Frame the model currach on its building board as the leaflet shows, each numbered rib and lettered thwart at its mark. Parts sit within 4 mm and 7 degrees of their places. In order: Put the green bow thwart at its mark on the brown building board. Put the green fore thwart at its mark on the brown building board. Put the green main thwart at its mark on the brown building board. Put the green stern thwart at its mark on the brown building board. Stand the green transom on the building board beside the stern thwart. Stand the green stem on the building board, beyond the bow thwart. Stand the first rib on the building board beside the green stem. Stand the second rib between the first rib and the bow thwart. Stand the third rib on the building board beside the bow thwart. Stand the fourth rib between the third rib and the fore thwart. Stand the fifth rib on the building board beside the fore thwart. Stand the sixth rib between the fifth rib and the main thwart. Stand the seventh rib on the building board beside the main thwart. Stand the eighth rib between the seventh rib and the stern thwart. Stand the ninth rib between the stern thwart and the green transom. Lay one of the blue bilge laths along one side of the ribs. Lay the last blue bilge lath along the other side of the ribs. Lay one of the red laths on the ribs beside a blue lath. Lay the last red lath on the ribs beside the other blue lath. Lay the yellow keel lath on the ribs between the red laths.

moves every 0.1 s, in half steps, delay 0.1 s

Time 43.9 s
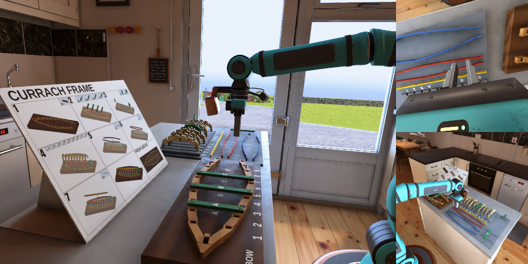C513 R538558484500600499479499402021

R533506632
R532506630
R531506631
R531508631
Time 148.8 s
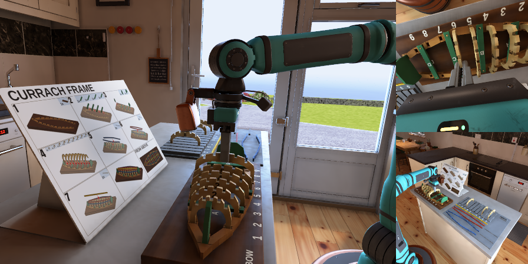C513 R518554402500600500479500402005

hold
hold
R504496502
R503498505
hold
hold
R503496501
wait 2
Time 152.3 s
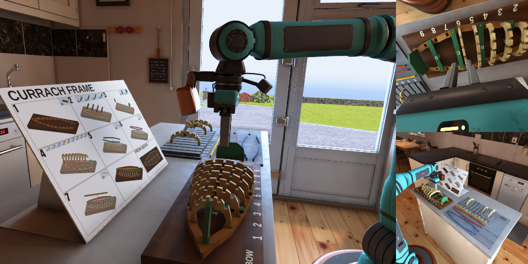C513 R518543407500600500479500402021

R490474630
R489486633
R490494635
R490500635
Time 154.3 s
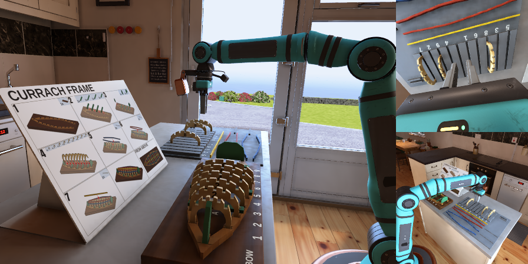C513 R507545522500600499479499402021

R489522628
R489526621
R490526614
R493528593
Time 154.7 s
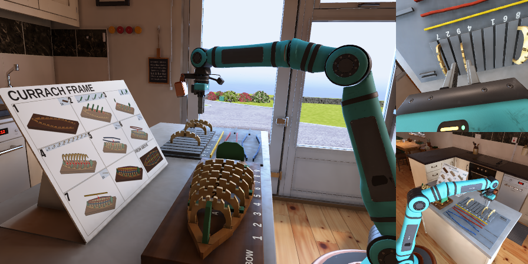C513 R505549545500600499479499402021

R494526571
R497522542
R498514520
hold
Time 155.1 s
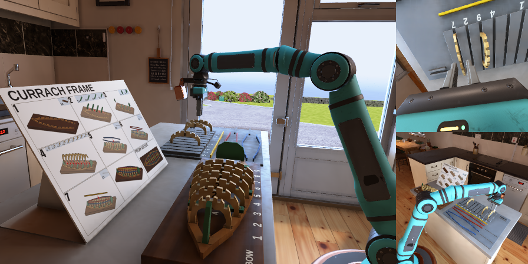C513 R504554559500600499479499402021

hold
hold
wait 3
R501498495
hold
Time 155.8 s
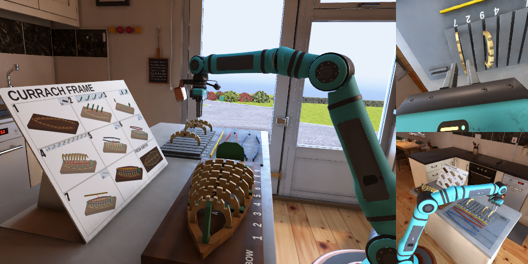C513 R504556560500600500479500402021

hold
hold
hold
R502512496
R502526496
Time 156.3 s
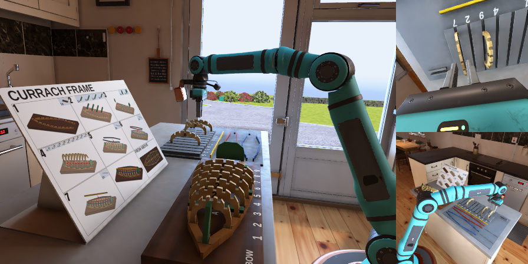C513 R504556560500600500479500402021

R502536496
R502534499
R502526499
R502514499
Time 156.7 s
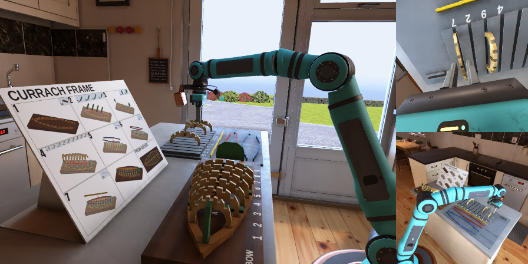C513 R504562559500600500479500402021

hold
hold
hold
R501496497501500502479
hold
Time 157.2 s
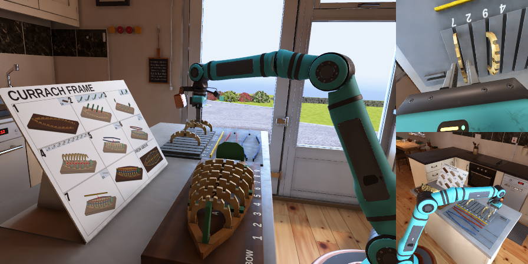C513 R504564560500600500479500402021

hold
hold
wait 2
R503472498
R503446493
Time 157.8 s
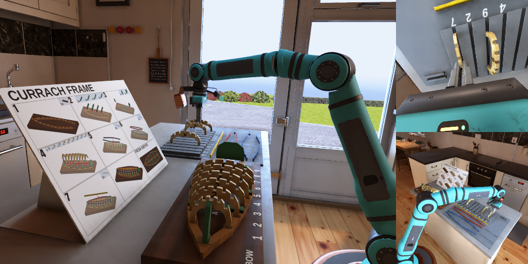C513 R504564559500600500479500402005

R505416478
R506404456
R509410427
R513424401
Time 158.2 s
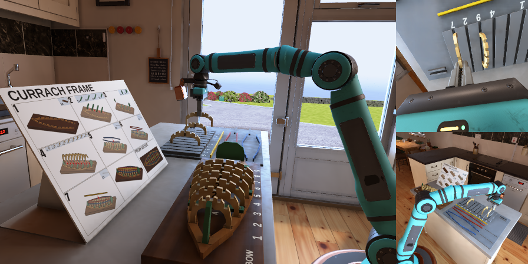C513 R504552557500600500479500402005

R516446383
R516460376
R517472373
R517478370
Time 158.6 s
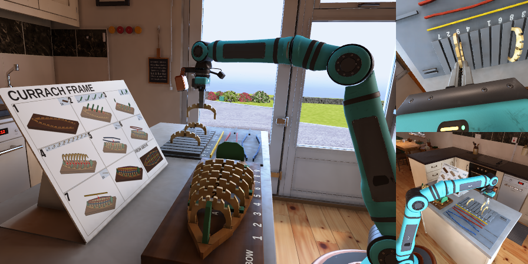C513 R506542538500600501479500402005

R517482370
R519484369
R517486370
R517486370
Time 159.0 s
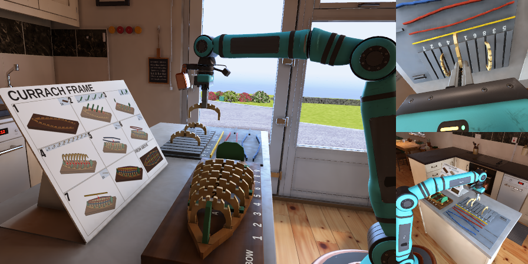C513 R509539516500600501479501402005

R516486369
R516486369
R518486368
R517488370
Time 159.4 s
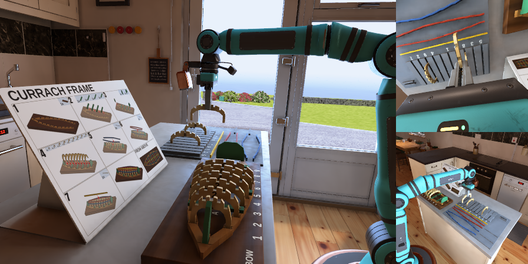C513 R511537493500600501479501402005

R517488370
R517492370
R517492370
R517496370
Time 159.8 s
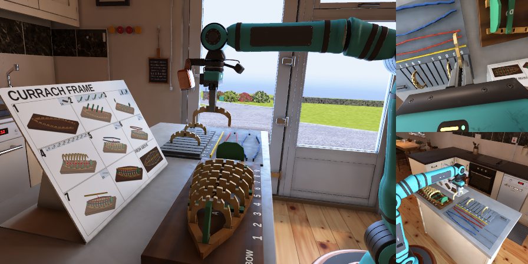C513 R514535470499600501479501402005

R517498370
R517502370
R517508370
R518512372
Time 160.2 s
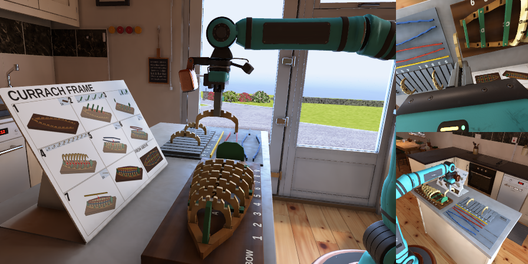C513 R516535447499600501479501402005

R517522373
R515532379
R515548393
R513562413
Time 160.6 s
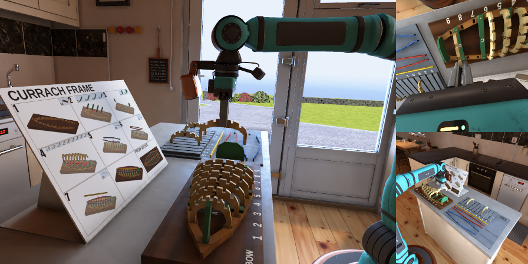C513 R519539425499600501479501402005

R510566443
R505562469
R503544489
R502526496
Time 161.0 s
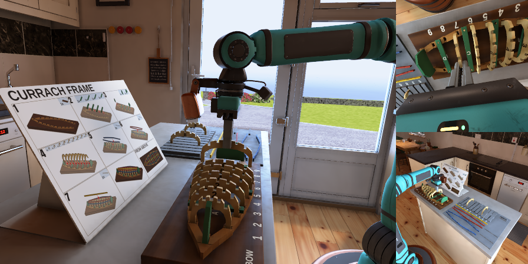C513 R520550413500600500479500402005

R502510499
hold
hold
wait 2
R502498503
